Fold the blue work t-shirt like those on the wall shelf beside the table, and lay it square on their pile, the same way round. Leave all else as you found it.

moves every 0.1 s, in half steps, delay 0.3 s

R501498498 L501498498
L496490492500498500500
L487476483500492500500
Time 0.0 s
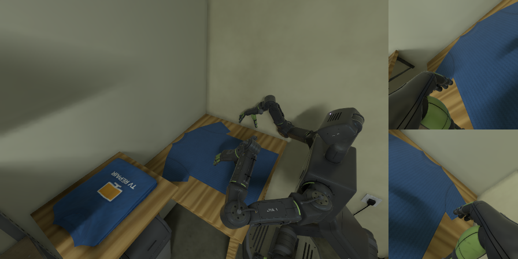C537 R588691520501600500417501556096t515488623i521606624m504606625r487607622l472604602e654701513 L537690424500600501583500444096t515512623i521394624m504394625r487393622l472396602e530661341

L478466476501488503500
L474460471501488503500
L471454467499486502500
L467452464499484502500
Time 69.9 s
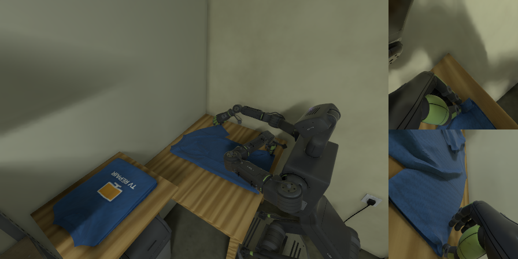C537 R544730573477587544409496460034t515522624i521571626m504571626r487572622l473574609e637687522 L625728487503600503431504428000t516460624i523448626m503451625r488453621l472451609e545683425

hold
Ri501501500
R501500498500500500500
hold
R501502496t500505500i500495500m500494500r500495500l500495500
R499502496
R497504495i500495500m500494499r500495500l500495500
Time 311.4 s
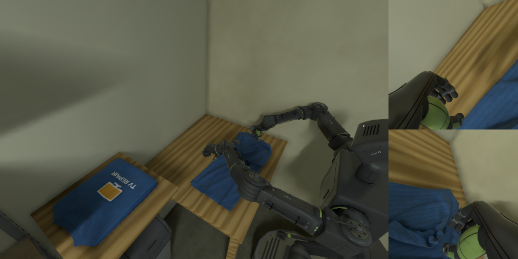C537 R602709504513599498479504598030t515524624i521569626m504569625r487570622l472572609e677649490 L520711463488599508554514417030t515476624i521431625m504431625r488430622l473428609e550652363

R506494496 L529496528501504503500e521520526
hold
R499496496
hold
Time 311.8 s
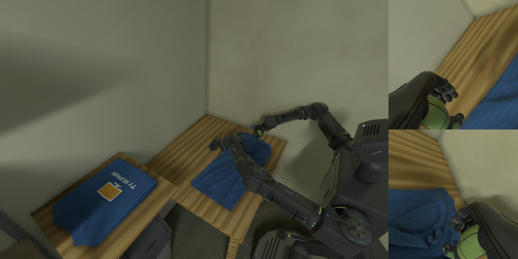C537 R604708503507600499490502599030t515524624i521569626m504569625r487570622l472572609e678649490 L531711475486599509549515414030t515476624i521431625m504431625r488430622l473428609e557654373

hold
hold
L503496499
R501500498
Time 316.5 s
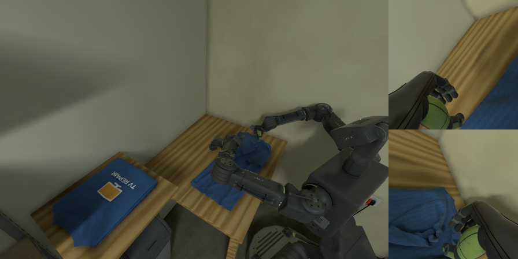C537 R603709502508600499490501599030t515524624i521569626m504569625r487570622l472572609e678647482 L530711475486598510549516414030t515476624i521431625m504431625r488430622l473428609e524646379

R460498474500490500500 L470498450500490500500 B505500475
R460498474500490500500 L470498450500490500500 B505500475
R462498475500490500500 L472496451500490500500e488498458 B504500476
R464498474499490502500 L472496451500490500500e489494456 B504500476
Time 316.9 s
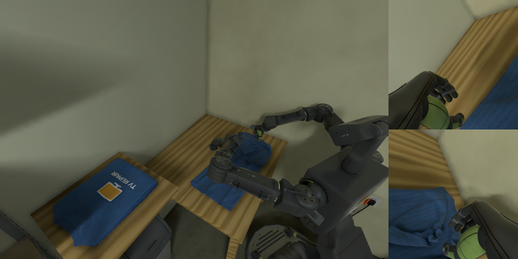C537 R603708502508600499490502599030t515524624i521569626m504569625r487570622l472572609e678646481 L531711474486598510549516414030t515476624i521431625m504431625r488430622l473428609e520647380

R464498474499490502500 L474496452500490500500e488502458 B505500476
R464498476502490501500 L473498453498490499500 B505500475
R463500478500490500500 L473500453497492501500 B504500476
R464498476500490500500 L474500452499492502500 B504501477
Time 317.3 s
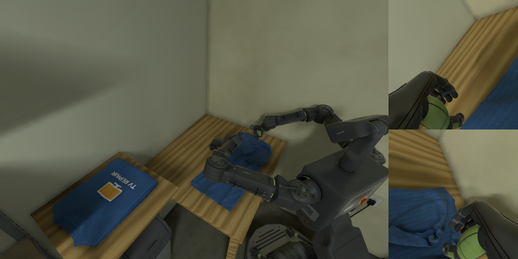C537 R603708502508600499490502599030t515524624i521569626m504569625r487570622l472572609e678647479 L530711474486598510549516414030t515476624i521431625m504431625r488430622l473428609e516647381

R464496476500492500500e467496491 L476496452500490500500 B504501477
R466498476500492500500 L475496454500490500500 B504500477
R468498477501490503500 L474498456500490500500 B504500478
R469498479501490503500 L477498459500492500500 B504500478
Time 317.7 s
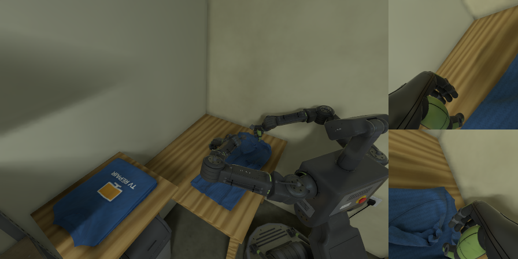C537 R603709502508600499489502599030t515524624i521569626m504569625r487570622l472572609e678647477 L530711474485598510549516414030t515476624i521431625m504431625r488430622l473428609e513649383

R467498479500492500500 L477496459500492500500 B504500478
R468498477500492500500 L476496458499492502500 B504500479
R469498478500492500500 L476498458499492502500 B504500480
R471498480500492500500 L479498460500492500500 B504500481
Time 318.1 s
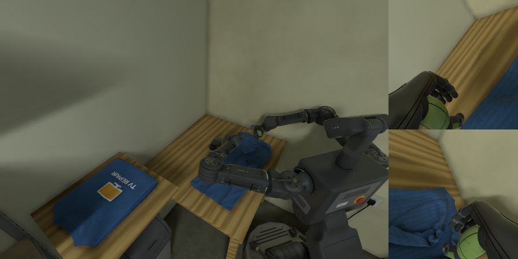C537 R603709502508600499489501599030t515524624i521569626m504569625r487570622l472572609e679647475 L530711475486598510549516414030t515476624i521431625m504431625r488430622l473428609e511651383

R473498481500492500500 L481498462500492500500 B504500482
R475498481499494502500e473496493 L480498464500492500500 B503500482
R473498481499494502500 L480498464498494499500 B503500482
R474496483500492500500 L482496465498494499500 B503500483
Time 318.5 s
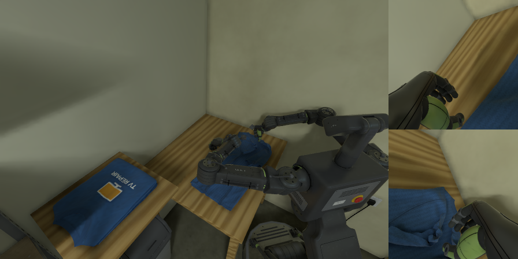C537 R603709502508600499489502599030t515524624i521569626m504569625r487570622l472572609e679648473 L530711475486598510549516414030t515476624i521431625m504431625r488430622l473428609e509654384

R476496484500492500500 L483496467500494500500 B503500484
R480498485500494500500 L484498472500494500500 B503500485
R480498485502496501500 L486498472500494500500 B503500486
R480498485502496501500 L486498472499494502500 B502501487
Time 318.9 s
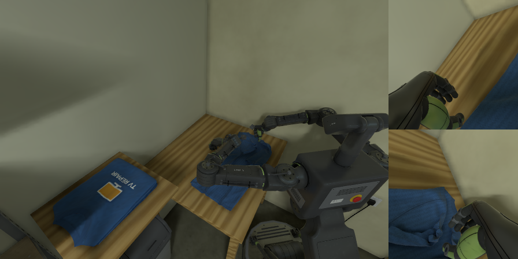C537 R603708502508600499489502599030t515524624i521569626m504569625r487570622l472572609e679648472 L531711474486599510549515414030t515476624i521431625m504431625r488430622l473428609e508657384

R482498486500494500500 L485496474499494502500 B502501487
R483498486500494500500 L487496475500496500500 B502500488
R485498489 L488498477500496500500 B502500489
R487498489499496502500 L492498480500496500500 B502500490
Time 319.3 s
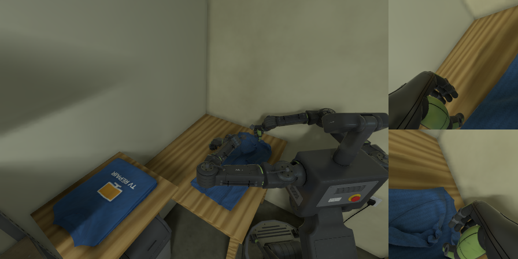C537 R603708503508600499490501599030t515524624i521569626m504569625r487570622l472572609e678648470 L531711475486599510549515414030t515476624i521431625m504431625r488430622l473428609e508659384

R489498490 L491498482500496500500 B502500491
R490498491500496500500 L493498483 B502500493
R490498491 L494498486500498500500 B501500493
R492498493500498500500 L494498487 B501500494
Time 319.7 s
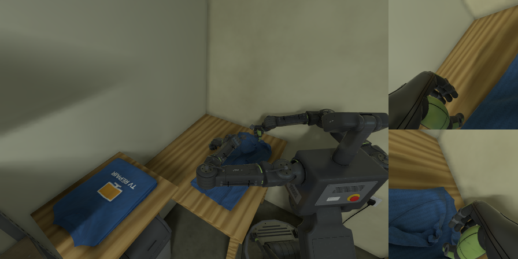C537 R603708502508600499490502599030t515524624i521569626m504569625r487570622l472572609e679649470 L531711475486599510549516414030t515476624i521431625m504431625r488430622l473428609e508661384

R494498494 L495496488500498500500 B501500495
R496496494500498500500 L497496491 B501500496
L500498494500498500500 B500500497
R501498498 L502498494
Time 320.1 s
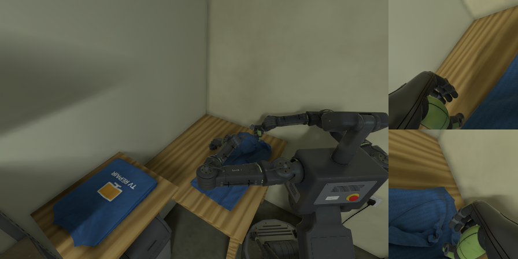C537 R603709503508600499490502599030t515524624i521569626m504569625r487570622l472572609e679649469 L531711475486599510548515414030t515476624i521431625m504431625r488430622l473428609e508663384

R499498496 L501496496 B500500499
hold
hold
L503498499
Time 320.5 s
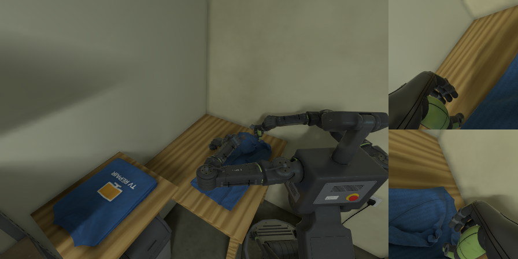C537 R604709503508600499490502599030t515524624i521569626m504569625r487570622l472572609e679649469 L531711475486599509549515414030t515476624i521431625m504431625r488430622l473428609e509663384

hold
hold
R511500504502508501500e499514502
R520504509501516503500e509528505
R526508511501520504500e506536506
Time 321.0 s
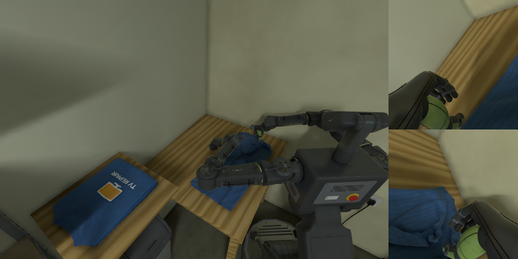C537 R603709502508600499490502599030t515524624i521569626m504569625r487570622l472572609e678649469 L531711475486599510549515414030t515476624i521431625m504431625r488430622l473428609e509663384

R528508511501522503500e507534504
R530510512501524503500e503526503
R531508514501526503500
R533510515501526503500
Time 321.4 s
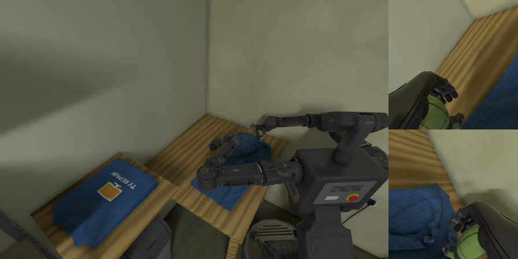C537 R607710505506600499502501600030t515524624i521569626m504569625r487570622l472572609e680654470 L531711475486599509549515414030t515476624i521431625m504431625r488430622l473428609e509664384

R533510515503526503500
R531510514503526505500
R531510514501526504500
R529508514501524503500
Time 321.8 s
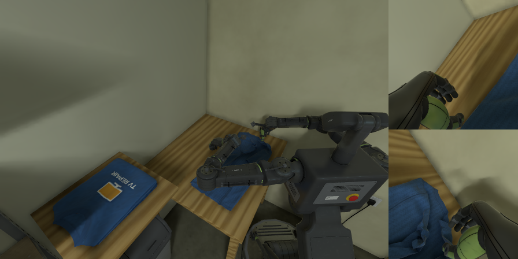C537 R613712507504600499519501598030t515524624i521569626m504569625r487570622l472572609e682658470 L531711475486599510549515414030t515476624i521431625m504431625r488430622l473428609e509663384

R528508511501522503500
R526508511501520503500
R524506510501518503500
hold
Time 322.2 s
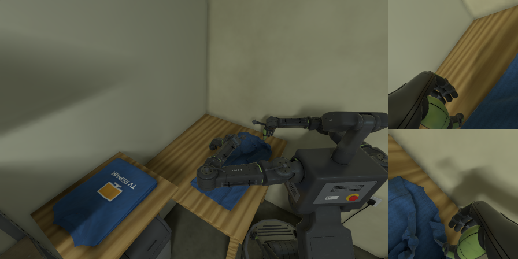C537 R620715511501600500539500592030t515524624i521569626m504569625r487570622l472572609e684660471 L531711475486599510549515414030t515476624i521431625m504431625r488430622l473428609e509664384

R504498499
R501498498500500500500
hold
R501500498500502500500
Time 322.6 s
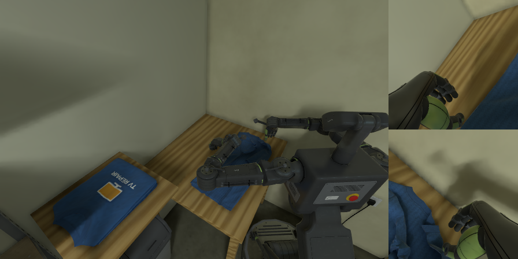C537 R624717513500600500549500587030t515524624i521569626m504569625r487570622l472572609e686662471 L531711475486599510549515414030t515476624i521431625m504431625r488430622l473428609e509664384

R494516498499512504500
R485532500499522508500
R483538501499524510500
R485536501499522508500e467518491
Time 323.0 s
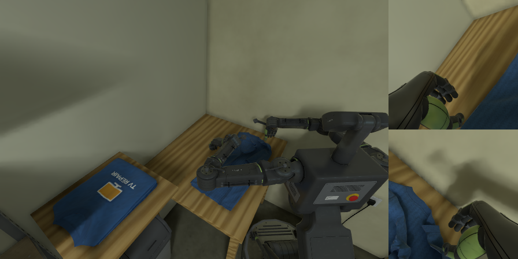C537 R623717513500600500549500587030t515524624i521569626m504569625r487570622l472572609e685662471 L531711475486599510549515414030t515476624i521431625m504431625r488430622l473428609e509664384

R490530499500518506500e475514492
R492524498500512506500
R498518499
R501510498
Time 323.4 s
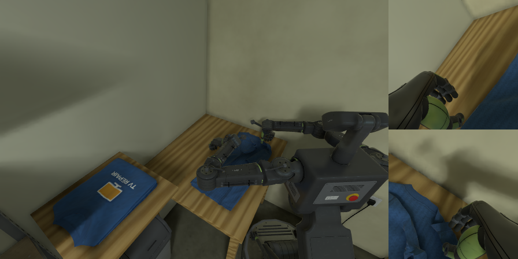C537 R619726514493600500564505577030t515524624i521569626m504569625r487570622l472572609e679667469 L531711475486599510549515414030t515476624i521431625m504431625r488430622l473428609e509663384

R503506499
R501506498
hold
hold
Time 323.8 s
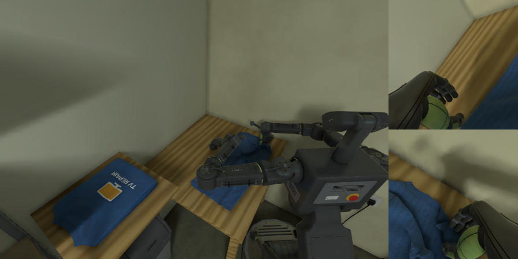C537 R618729514491600500567506574030t515524624i521569626m504569625r487570622l472572609e677670468 L531711475486599510549515414030t515476624i521431625m504431625r488430622l473428609e509663384

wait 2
Ri500500499
R504496499
R506496500
hold
Ri500500501
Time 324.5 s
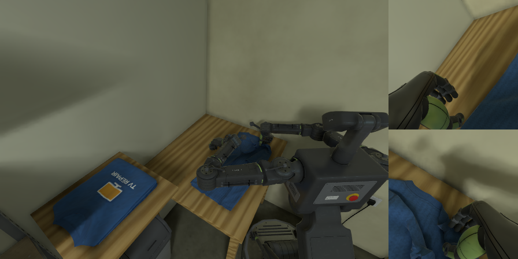C537 R618730514491600500567506574030t515524624i521569626m504569625r487570622l472572609e677671468 L531711475486599510549515414030t515476624i521431625m504431625r488430622l473428609e509663384

hold
hold
hold
hold
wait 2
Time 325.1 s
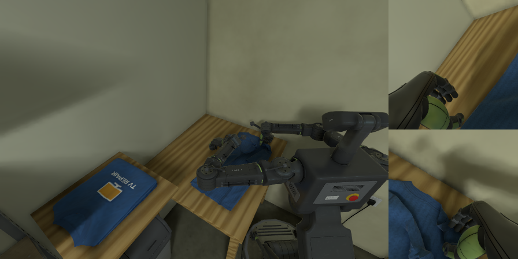C537 R619730514491600500567506574030t515524624i521569626m504569625r487570622l472572609e678670468 L531711475486599510549515414030t515476624i521431625m504431625r488430622l473428609e509663384

R503498499503500497500t500505500i500493500m500495500r500495500l500495500
R503500499506500496500
R504500499508502496500t500505500i500493500m500495500r500495500l500495500
R504500499508502496500t500505500i500493499m500495500r500495500l500495500e490512497
R504500501505500497500i500493500m500495500r500495500l500495500
R506500502t500504500i500494500m500495500r500495500l500495500
R506498502t500505500i500494500m500495500r500495500l500495500e498508499
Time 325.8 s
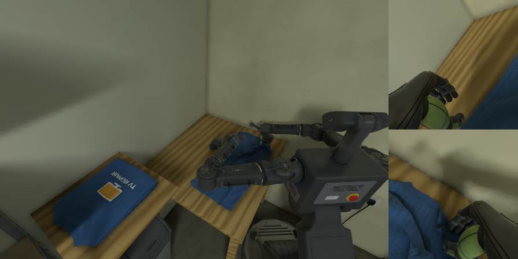C537 R619730514494600503567502574020t515529624i521563626m504565625r487565622l472567609e677671468 L531711475486599510549515414030t515476624i521431625m504431625r488430622l473428609e509663384

R504498501t500505500i500493500m500495500r500495500l500495500
R504498501t500505500i500493499m500495500r500495500l500495500
R506498502t500505500i500494499m500494500r500495500l500495500
R506498502t500505500i500495499m500494500r500494500l500495500
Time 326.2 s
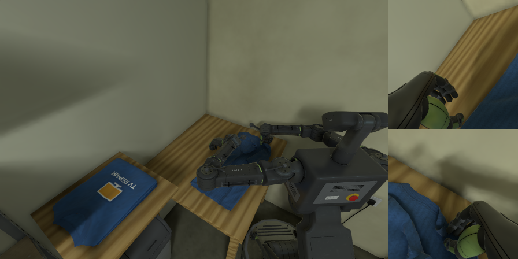C537 R620731515495600506567499574009t515533625i521555626m504559625r487559622l472561609e677673468 L531711475486599510549515414030t515476624i521431625m504431625r488430622l473428609e509663384

Rt500506500m500494500r500494500l501495500
Rt500507499m500494499r500494500l501495500
R503498499t500508499l500496500
Ri499500500m500498499l500497500
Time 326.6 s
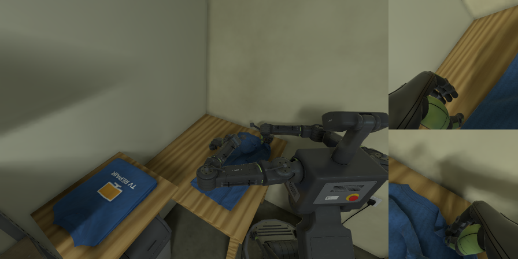C537 R620731516495600505567499574000t515538625i521549625m504552626r487553622l472555609e678673468 L531711475486599510549515414030t515476624i521431625m504431625r488430622l473428609e509663384

Rt502514495i499493498m501496498
Rt503525489i498486495m501493497
Rt504531484i498481492m501491496
Rm501492496
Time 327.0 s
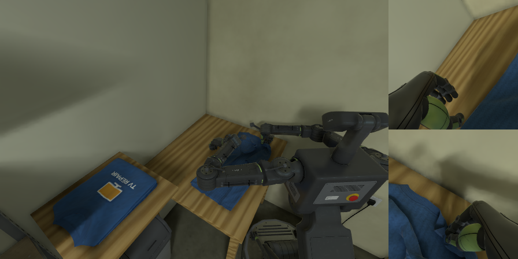C537 R620731516495600505567499574000t514541626i521550626m504548626r487547622l472549609e678673468 L531711475486599510549515414030t515476624i521431625m504431625r488430622l473428609e509663384

Rm501492495
hold
hold
hold
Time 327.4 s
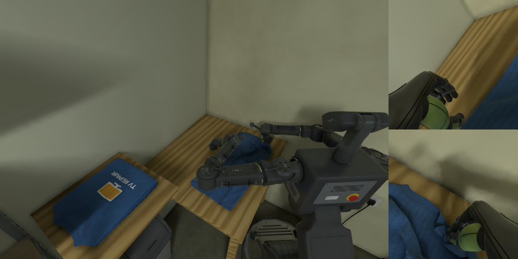C537 R620731516495600505567499574000t514546624i521550626m504547626r487547622l472549609e678673468 L531711475486599510549515414030t515476624i521431625m504431625r488430622l473428609e509663384

R508494501497500501500
R513488504495502503500
R517486507495502503500
R518486508495502503500
